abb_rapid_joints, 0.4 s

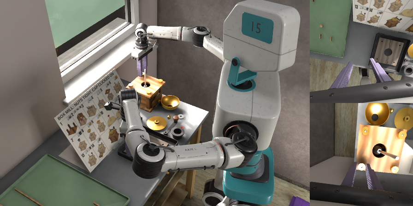R joints 89 48 -90 53 -90 89 -155, 571 -456 132, 0 0 -100, 35 94 0, 31. L joints 104 35 -98 102 -78 88 68, 450 139 197, 0 0 -100, 5 -100 0, 61. Torso joints 377. Base. Camera 140 1009 1215, 18 -74 -65, -97 -24 0
T_ROB_R: MoveAbsJ [88.9,48.5,-90.0,52.9,-89.8,88.9,-155.1], vmax, fine, tool0;
T_ROB_R: g_MoveTo 31.1;
T_ROB_L: MoveAbsJ [104.3,35.3,-98.2,101.6,-78.4,87.7,68.4], vmax, fine, tool0;
T_ROB_L: g_MoveTo 60.8;
Set_torso [376.7];
Set_base [0.0,0.0,0.0];

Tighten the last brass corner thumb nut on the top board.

T_ROB_R: MoveAbsJ [88.8,48.5,-90.0,52.9,-89.9,88.9,-155.4], vmax, fine, tool0;
T_ROB_R: g_MoveTo 0.1;
